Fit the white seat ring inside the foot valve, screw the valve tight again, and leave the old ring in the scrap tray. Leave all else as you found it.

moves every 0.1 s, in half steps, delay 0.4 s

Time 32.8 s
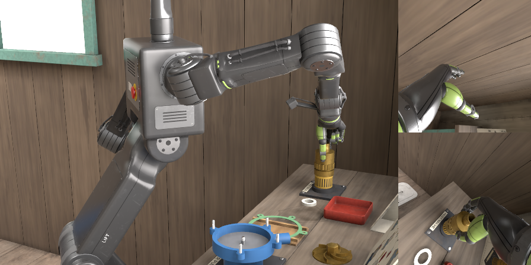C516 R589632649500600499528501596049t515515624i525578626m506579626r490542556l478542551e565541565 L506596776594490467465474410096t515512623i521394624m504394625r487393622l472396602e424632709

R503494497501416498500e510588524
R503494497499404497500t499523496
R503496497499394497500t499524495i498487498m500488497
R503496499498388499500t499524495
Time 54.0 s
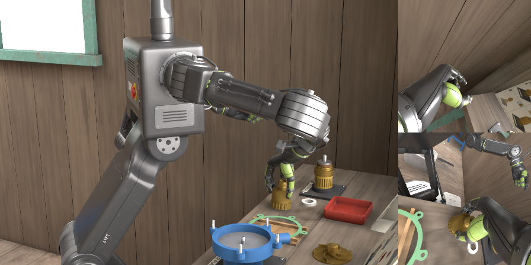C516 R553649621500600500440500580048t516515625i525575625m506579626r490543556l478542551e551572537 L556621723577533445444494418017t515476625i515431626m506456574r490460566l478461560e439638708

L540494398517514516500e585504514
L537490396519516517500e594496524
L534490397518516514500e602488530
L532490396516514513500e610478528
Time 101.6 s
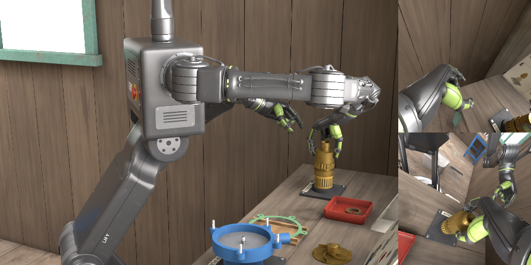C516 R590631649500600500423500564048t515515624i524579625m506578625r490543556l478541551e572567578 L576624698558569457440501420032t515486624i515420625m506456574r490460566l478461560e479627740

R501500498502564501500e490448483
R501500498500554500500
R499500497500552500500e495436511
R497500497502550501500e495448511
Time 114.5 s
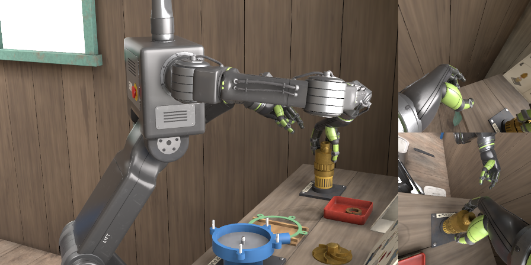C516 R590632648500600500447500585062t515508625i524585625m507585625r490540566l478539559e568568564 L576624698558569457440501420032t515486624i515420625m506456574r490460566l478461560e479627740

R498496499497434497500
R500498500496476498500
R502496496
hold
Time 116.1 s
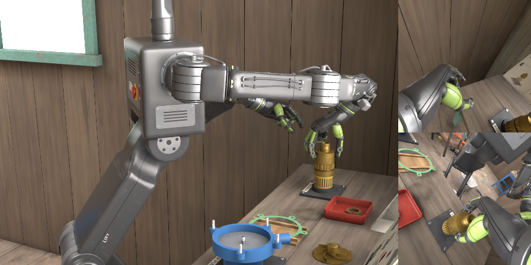C516 R589632649500600500400500503053t515511625i524578626m507580626r490540566l478539559e572569593 L576624698558569457440501420032t515486624i515420625m506456574r490460566l478461560e479627740

R501494498504612502500t503532492i498482497m500482496l501500498e480486398
R501494498504612502500t503529493i498483497m500483496r500500497l500500498
R501494498502602501500t503525495i498486498m500486497r500500497l500500498
R501494498502584501500t502521496i498488498m500488497l500500498e482454456
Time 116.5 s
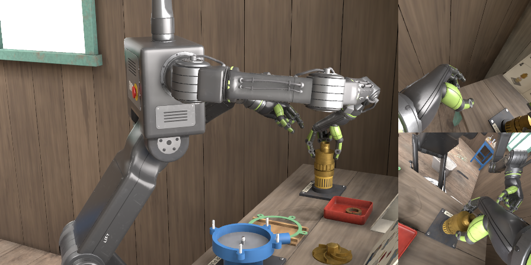C516 R589632649500600499417500556048t514515624i524578625m506579625r490540563l479539557e572569580 L576624698558569457440501420032t515486624i515420625m506456574r490460566l478461560e479627740

R501494498502572501500t502518497i499489499m500489498r500501497l500501498
R501494498502566501500t501516498i499490499l500501498
R498494499503556499500i499489498
R498496499500550500500i498488498m500488497r499501499l500501499e499444517
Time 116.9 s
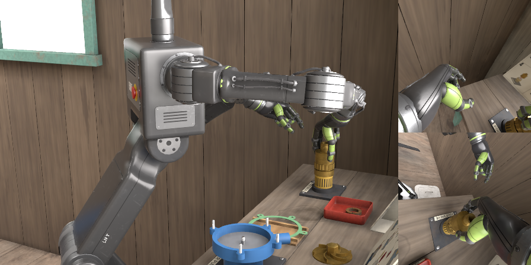C516 R589632649500600499480500598048t514516624i524578625m506580625r490540559l479540554e567565561 L576624698558569457440501420032t515486624i515420625m506456574r490460566l478461560e479627740

R496496498500548500500t502518497
R497496497500548500500
R497498497499558502500t503520497i498488498m500487497r500502499
R497498497497570501500t504521496i498487498
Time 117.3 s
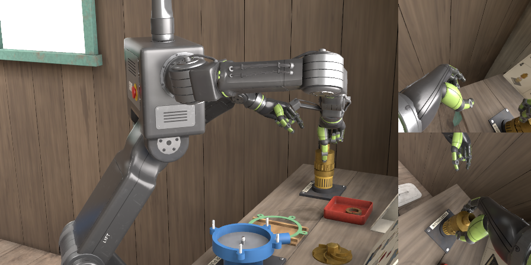C516 R589632649500600500525500597049t514515625i525578626m506580626r490541557l479541552e565554558 L576624698558569457440501420032t515486624i515420625m506456574r490460566l478461560e479627740

R498498495498578499500m500486496e513526525
R498498495498590499500
R499498497498604499500i498486497e526518574
R499500497497610501500
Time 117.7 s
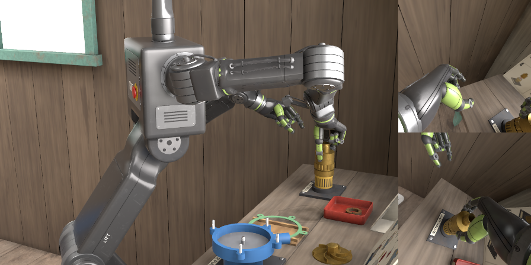C516 R589632649499600500562501579049t513515624i524578626m506580626r490542556l478541551e565551559 L576624698558569457440501420032t515486624i515420625m506456574r490460566l478461560e479627740

R499498497497612501500e522518598
R499498497497612501500t500523496i498486498
R497498497497612501500t500524495e509526593
R497500497497612501500t500525495i498486498e502516590
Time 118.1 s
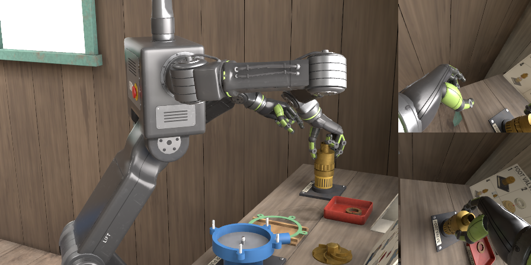C516 R590632649500600501598500521049t516515624i524578625m506579625r490543556l478541551e569556568 L576624698558569457440501420032t515486624i515420625m506456574r490460566l478461560e479627740

R497500497499606502500e497488581
R497498497499570502500e496478552
hold
R497498497500504500500
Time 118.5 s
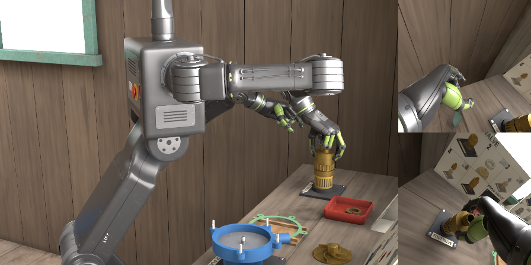C516 R590632649500600501582501443049t516515624i524578625m506579625r490543556l478541551e573561587 L576624698558569457440501420032t515486624i515420625m506456574r490460566l478461560e479627740

hold
hold
R499498497500500500500t500524496
hold
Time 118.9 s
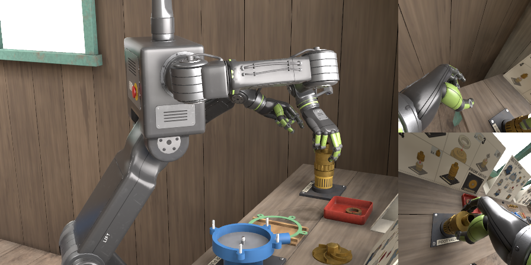C516 R590632649500600500552500415049t515515625i524578625m506579625r490543556l478541551e572559599 L576624698558569457440501420032t515486624i515420625m506456574r490460566l478461560e479627740

hold
hold
R499498497500500500500
hold
hold
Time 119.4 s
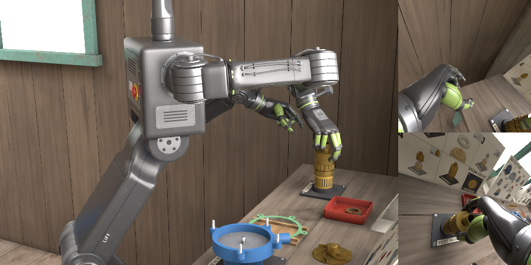C516 R590632649500600500551500414049t515514625i524577625m506578625r490543556l478541551e572559599 L576624698558569457440501420032t515486624i515420625m506456574r490460566l478461560e479627740

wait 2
R496498498500498500500t500513498i499494499m500494499
R496498498500496500500t500501500i500500501m500499500
R496498498500494500500t500498500i500502500m500502500
R496498498500486500500t500496500i500504500m500504500
R496498498500450500500t499494500i500507500m500507500r500499502l500499502
R499498497501410498500t500496500i500507500m500506500r500497503l500499504e502474444
R497498497501392498500i500504500m500503500r500498506l500499503
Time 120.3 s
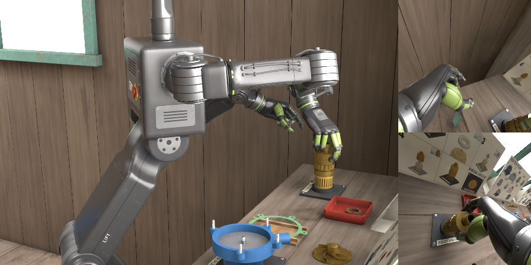C516 R590632649500600500552500415050t515513625i524578626m506579625r490543556l478541551e572559599 L576624698558569457440501420032t515486624i515420625m506456574r490460566l478461560e479627740

R497498497501390498500t500500499i500500499r500499504l501499505e494468415
R497498497501388498500t500501500i500499500
R496496498501388498500m500499500r500500502l501499504e483480406
R496496498501388498500r500500502l500500502
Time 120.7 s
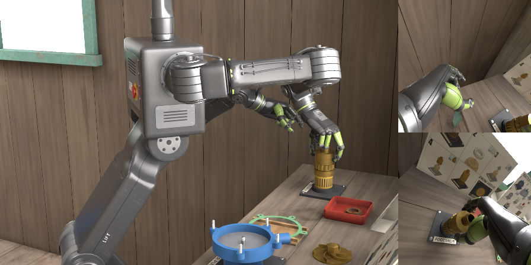C516 R590632649500600500579500439062t515508625i524585626m506585625r490542558l478541553e572556593 L576624698558569457440501420032t515486624i515420625m506456574r490460566l478461560e479627740

R498494499501392498500r500500502
R499496497501404498500r500500502l500500501e478476448
R500496500501418498500r500500502
R499498502500428500500r500500502
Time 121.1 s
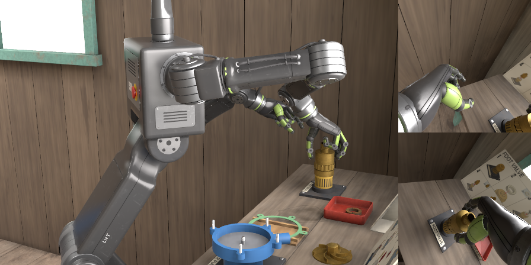C516 R590632649500600500599500517062t515508625i524585626m506586625r490541562l479539558e570551574 L576624698558569457440501420032t515486624i515420625m506456574r490460566l478461560e479627740

R499496502503444499500
R502494501503460499500e496458526
R503496499501466498500
R504496502502468496500
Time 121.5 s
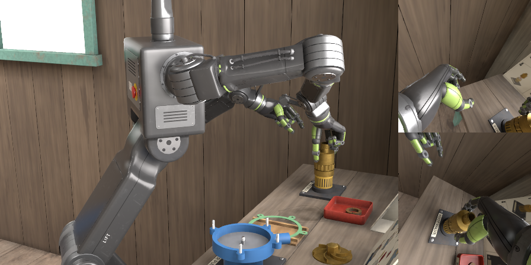C516 R589632649500600499563500578062t515509625i524585626m506585625r490540565l478539559e566545563 L576624698558569457440501420032t515486624i515420625m506456574r490460566l478461560e479627740

R500498500501468498500
R497498497498466499500e505578461
R497498497498458499500
R499500497499442497500e506596485
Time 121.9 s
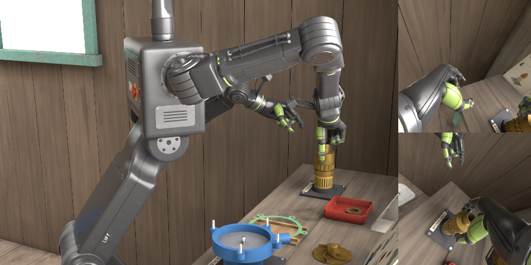C516 R590632649500600500532500595062t515509625i524585626m506585625r490540566l478539560e565537567 L576624698558569457440501420032t515486624i515420625m506456574r490460566l478461560e479627740

R498500499499428497500e509598504 Le500500500
R499500497499414497500
R500498500501400498500
R497496501501390498500
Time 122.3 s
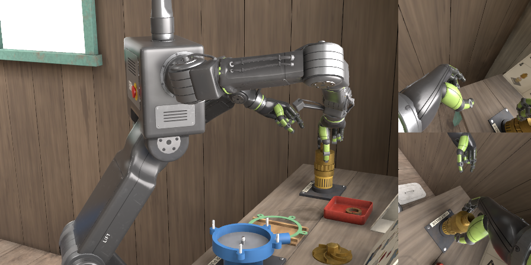C516 R589632649500600500506500600062t515509625i524585626m506585625r490540566l478539560e566552560 L576624698558569457440501420032t515486624i515420625m506456574r490460566l478461560e479626740

R495498502499388497500e523510605
R495498502497388497500
R497498501497386497500e510490617
R498498499497412497500
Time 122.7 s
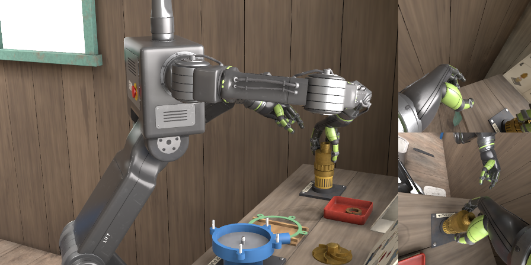C516 R590632648500600500447500585062t515509625i524585626m506585625r490540566l478539560e569568566 L576624698558569457440501420032t515486624i515420625m506456574r490460566l478461560e479626740

R499496497497456497500
hold
hold
hold
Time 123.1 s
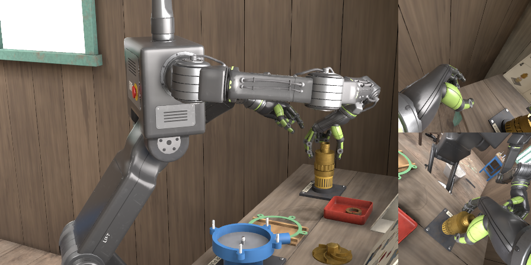C516 R589632649499600501402499519062t515509625i524585626m506585625r490540566l478539560e573569588 L576624698558569457440501420032t515486624i515420625m506456574r490460566l478461560e479627740

Rt500510500i500490500m500495500
hold
R498498499500502500500t500503499i500496499m500495500
R498498499500504500500t500497499m500495500
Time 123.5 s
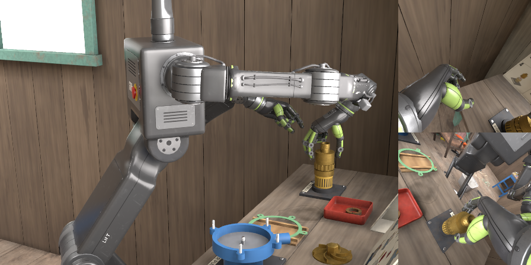C516 R589632649500600500400500499062t515509625i524585626m506585625r490540566l478539560e573568593 L576624698558569457440501420032t515486624i515420625m506456574r490460566l478461560e479627740

R498498499500510500500i499500500m500495500
R498498499500522500500t500507500i499496500m500498500e500496485
R499498497502556501500t501522498i499489499m499491498r500500498l501500498
R501498498502590501500t502534493i499483497m499485496r500500497e496500416
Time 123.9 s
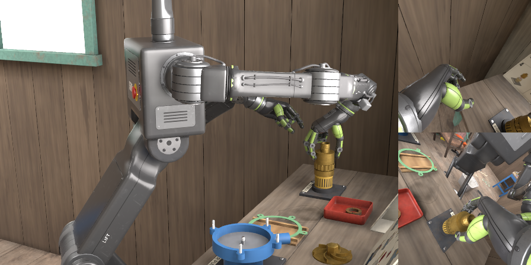C516 R589632649500600500400500500052t515513625i524579626m506581625r490540566l478539560e573568593 L576624698558569457440501420032t515486624i515420625m506456574r490460566l478461560e479627740

R499498497502608501500t504535491i498482496m499483495l501500497
R499496497502612501500t504535491i498480496m500481495r500500497e484490398
R499496497504612502500t504532492m500482495r500500497l501500497
R501496498504606502500t503528493i498482496m500483495e474472416
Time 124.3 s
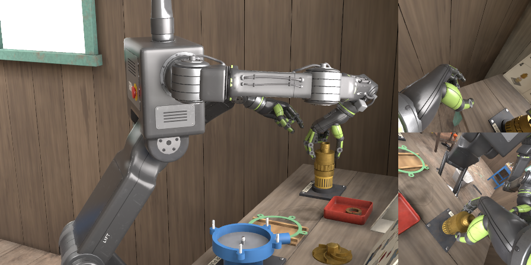C516 R589632649500600500402500521050t514514624i524578625m506579625r490540566l479539559e573568588 L576624698558569457440501420032t515486624i515420625m506456574r490460566l478461560e479627740

R501496498504592502500t503524495i498485498m500487497r500500497l500500498e480456444 Le497494501
R501496498502576501500t503521496i498487498m500488497l500500498
R499496497502566501500t503518497i498488498m500490497r500501497l500500498e490442487
R498496499502560501500t502516498i498489499m500490498l500501498
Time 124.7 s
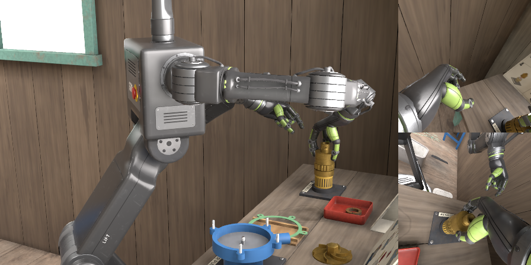C516 R589632649500600499447501585048t514515624i525578625m506579625r490540562l479539556e569566567 L576624698558569457440501420032t515486624i515420625m506456574r490460566l478461560e479627740

R496496498502554501500t502515498i498488498e496456505
R496496498502550501500t502517497m500489497r499501498l500501499e497488497
R496496498502550501500t503519497i498487498m500488497l500501499e498518488
R495498496500554500500t504521497i498486498m500487497r499501499
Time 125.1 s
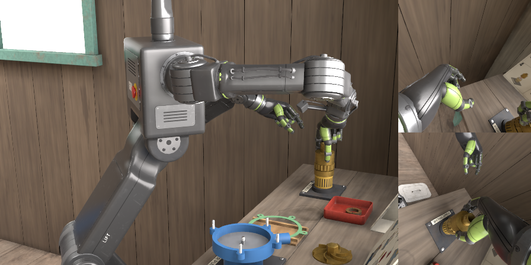C516 R589632649500600500505501600048t515515624i525578626m506579626r490540559l479539553e566556559 L576624698558569457440501420032t515486624i515420625m506456574r490460566l478461560e479627740

R497498497499564502500t504522496i498485497m500486496r500502499l500501499
R496498498499574502500
R496498498500584500500t503521496
R497498497500598500500e522526561
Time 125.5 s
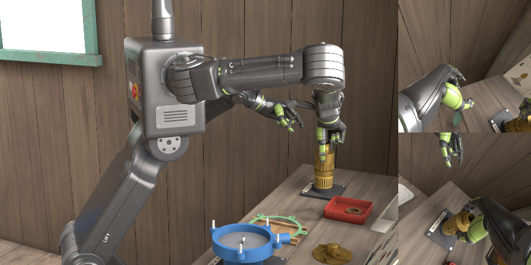C516 R590632649500600500542500591049t514515624i524578626m506579626r490542556l478541552e565552559 L576624698558569457440501420032t515486624i515420625m506456574r490460566l478461560e479626740

R499500497500608500500
R498500499497612501500e526520600
R498500499497612501500t501523496
R499500497497612501500e512526600
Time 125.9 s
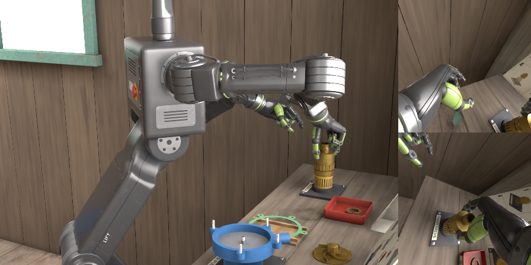C516 R590632649499600500582500557048t515516624i524579626m506579626r490543556l478542551e567558561 L576624698558569457440501420032t515486624i515420625m506456574r490460566l478461560e479626740

R499500497499612502500t502525495e507510598
R496500498499612502500e499478595 Le502500501
R496500498497590501500e496464578
R498498499497548501500
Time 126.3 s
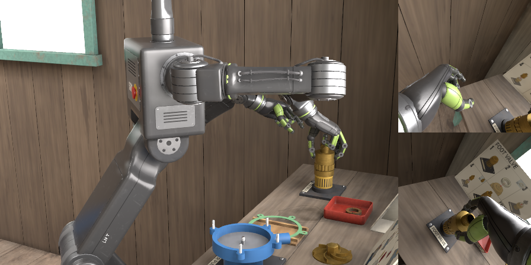C516 R590632649500600501598500481048t516514624i524578625m507578625r490543556l478542551e572562579 L576624698558569457440501420032t515486624i515420625m506456574r490460566l478461560e479627740

hold
hold
hold
Rt501514498i499492499m500493499
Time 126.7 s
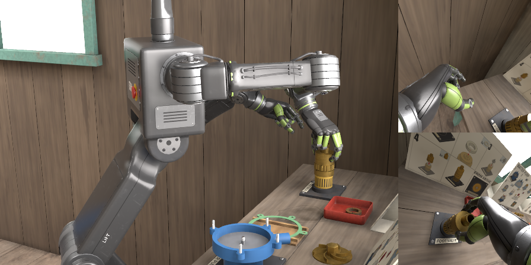C516 R590632649500600501557500418048t516514624i524577625m507578625r490543556l478542551e572560597 L576624698558569457440501420032t515486624i515420625m506456574r490460566l478461560e479627740

R498500499500498500500t500501500i500499500m500499500
R498500499500496500500t500498500i500502500m500502500
R498498499500488500500t500496500i500504500m500504500
R498498499501454498500t500494500i500507500m500506500r500499502l500499501
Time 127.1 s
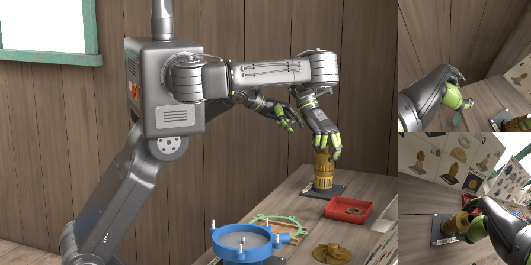C516 R590632649500600500552500415048t515514624i524577625m506578625r490543556l478542551e572559599 L576624698558569457440501420032t515486624i515420625m506456574r490460566l478461560e479626740

R499498497501418498500t500496500m500506500r500498504l500499504e502476449
R497498497501400498500i499503500m500503500r500497505l501498506
R497496497501398498500r500498506e496470427
R497496497501398498500t500501500r500500504l500500502
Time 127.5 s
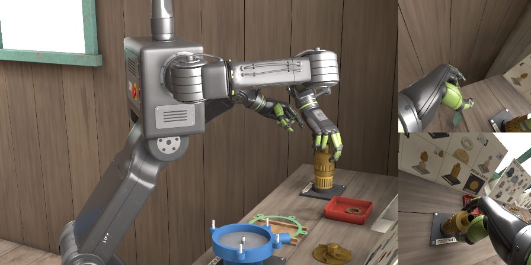C516 R590632649500600500559500419055t515511624i524581625m506581625r490543556l478542551e572559598 L576624698558569457440501420032t515486624i515420625m506456574r490460566l478461560e479626740

R496496498499398497500r500501504l500500502e487476412
R496498498501400498500r500500502l501499502
R498496499500400500500r500500502l501499503e478484422
R499496497501398498500
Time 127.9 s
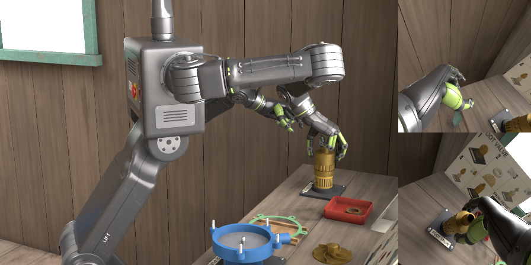C516 R590632649500600501598500479063t515508624i524585625m506585625r490540562l479539556e572554586 L576624698558569457440501420032t515486624i515420625m506456574r490460566l478461560e479626740

R498496499501402498500r500500501e480470459
R498496499503426499500
R502494501503452499500
R500498500500466500500
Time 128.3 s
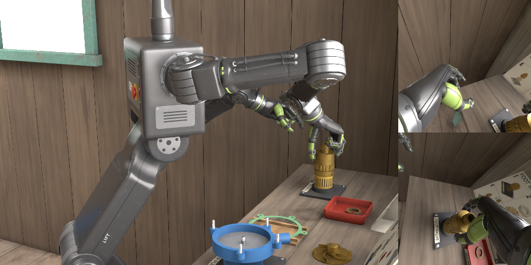C516 R589632649500600499586501552062t515509624i523585625m506585625r490541565l479539559e569550568 L576624698558569457440501420032t515486624i515420625m506456574r490460566l478461560e479627740

R500498500500468500500
R500496500501468498500
R502496501502468496500e501496507
R502498501499466497500
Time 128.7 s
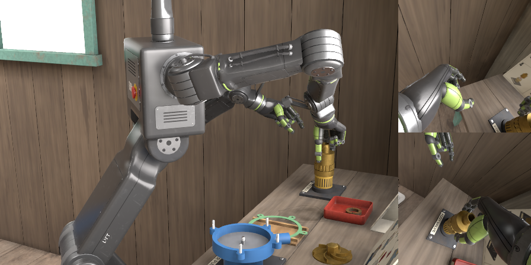C516 R589632649500600500551500586062t515509624i523585625m506585625r490541566l479539560e565544563 L576624698558569457440501420032t515486624i515420625m506456574r490460566l478461560e479627740

R498500499498460499500e507586453
R497498497500454500500
R498498495501454498500e503588473
R498498499501446498500e505584493 Le501500498
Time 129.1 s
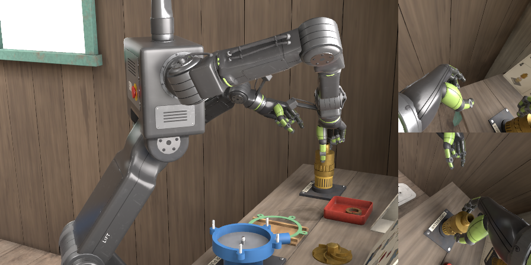C516 R590632649500600500529500596062t515509624i523585625m506585625r490541566l479539560e565538567 L576624698558569457440501420032t515486624i515420625m506456574r490460566l478461560e479627740

R498500499499426497500
R498498499499410497500
R499498502499400497500
R497498501499410497500
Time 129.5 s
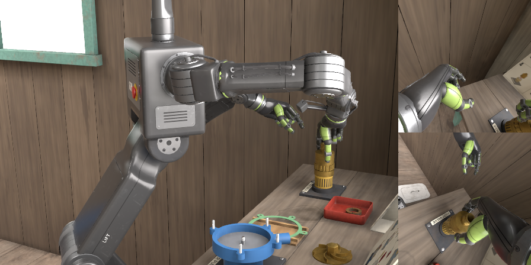C516 R589632649500600500496500600062t515509624i523585625m506585625r490541566l479539560e566555559 L576624698558569457440501420032t515486624i515420625m506456574r490460566l478461560e479627740

R496498500501446498500
hold
R497498497498498499500
hold
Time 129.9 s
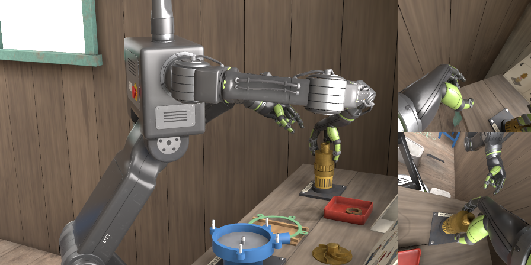C516 R590632649500600501436499576062t515509624i523585625m506585625r490541566l479539560e569568568 L576624698558569457440501420032t515486624i515420625m506456574r490460566l478461560e479627740

hold
Rt500508500i500491500m500492500
R500498500500502500500t500512500i500488500m500488500
Rt500511500i500488500m500488500
